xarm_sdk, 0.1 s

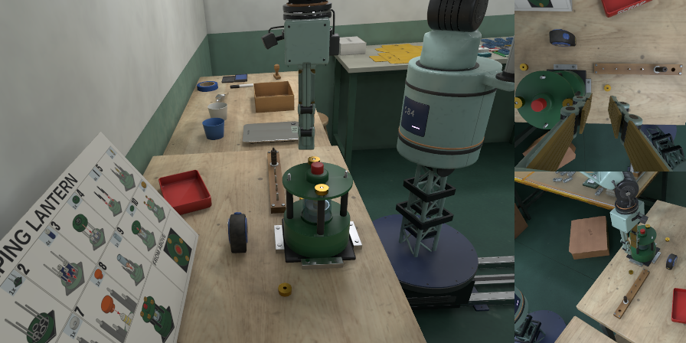R 721 329 192, 0 1 -100, -44 -90 -1, 36. Base. Camera 1049 998 525, -26 -83 -49, -94 33 -6
arm.set_servo_cartesian([721.1, 329.3, 191.7, -179.4, 0.1, -26.3])
arm.set_gripper_position(174)
base.move(0.0, 0.0, 0.0)

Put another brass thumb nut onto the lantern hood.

arm.set_servo_cartesian([715.8, 311.7, 153.1, -180.0, 0.1, -7.3])
